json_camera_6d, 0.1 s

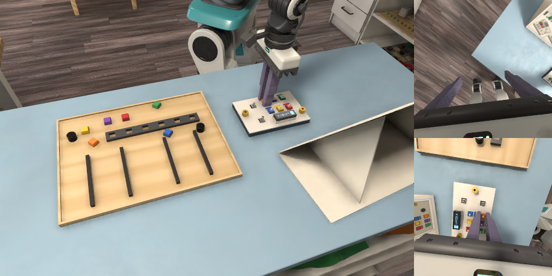R 154 -104 782, -3 65 76, -31 -72 61, 14. L 510 -470 842, -3 65 76, -41 68 -60, 128. Base. Camera 552, 3 -65 -76
{"right": {"position": [0.154, -0.104, 0.782], "rotation": [-0.949, 0.221, -0.225, -0.314, -0.724, 0.614], "gripper": 0.014}, "left": {"position": [0.510, -0.470, 0.842], "rotation": [0.910, 0.330, -0.250, -0.413, 0.682, -0.604], "gripper": 0.128}, "base": [0.000, 0.000, 0.000]}

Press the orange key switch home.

{"right": {"position": [0.154, -0.100, 0.786], "rotation": [-0.949, 0.222, -0.225, -0.315, -0.728, 0.609], "gripper": 0.008}, "left": {"position": [0.510, -0.468, 0.840], "rotation": [0.910, 0.331, -0.249, -0.413, 0.684, -0.602], "gripper": 0.128}, "base": [0.000, 0.000, 0.000]}
